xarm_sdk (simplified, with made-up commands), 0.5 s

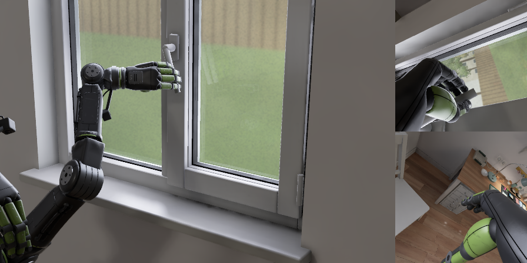R 479 -110 1379, 0 0 -100, 100 0 0, 96, tips 15 -12 123, 21 106 124, 4 106 125, -13 107 122, -28 104 102. L 281 605 1518, 20 96 -18, -96 16 -23, 12, tips 15 -33 124, 20 -60 126, 4 -60 126, -13 -59 121, -28 -56 109. Camera 1318 -670 1835, -58 77 -27, 80 60 1
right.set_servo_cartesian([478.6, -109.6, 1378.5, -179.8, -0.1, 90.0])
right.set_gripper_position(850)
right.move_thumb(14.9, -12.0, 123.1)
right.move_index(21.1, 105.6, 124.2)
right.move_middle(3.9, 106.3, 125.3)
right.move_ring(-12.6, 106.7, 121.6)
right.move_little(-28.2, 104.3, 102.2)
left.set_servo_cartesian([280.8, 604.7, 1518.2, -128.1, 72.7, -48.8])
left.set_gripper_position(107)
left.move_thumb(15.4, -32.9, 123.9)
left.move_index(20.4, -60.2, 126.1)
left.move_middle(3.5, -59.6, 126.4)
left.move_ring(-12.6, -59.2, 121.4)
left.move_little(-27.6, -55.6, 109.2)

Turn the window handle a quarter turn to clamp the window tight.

right.set_servo_cartesian([477.6, -108.3, 1379.2, -179.9, 0.0, 90.0])
left.set_servo_cartesian([250.7, 609.0, 1511.0, -178.7, 76.1, -96.9])
left.set_gripper_position(0)
left.move_thumb(13.4, -45.9, 119.0)
left.move_index(19.9, -45.0, 120.6)
left.move_middle(4.4, -48.7, 121.5)
left.move_ring(-12.3, -57.1, 120.5)
left.move_little(-27.6, -55.3, 109.4)
